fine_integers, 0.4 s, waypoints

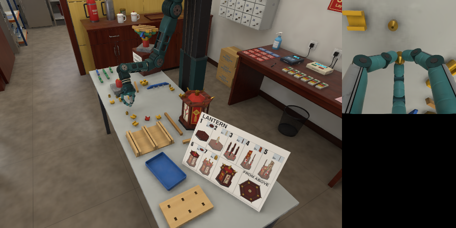R 470 132 56, 1 0 -100, 0 -100 0, 11, tips 0 -12 151, 12 7 152, -13 8 152. Base. Camera 779 1276 896, -38 -68 -62, -88 47 2
46973,13235,5574,-31373,23,-82,1099,0,-1200,15150,1243,718,15224,-1302,752,15198,0,0,0

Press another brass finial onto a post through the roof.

40509,23358,13001,-31432,-1471,192,1443,0,989,13853,-1654,-981,12925,1537,-892,13006,4,-1,0
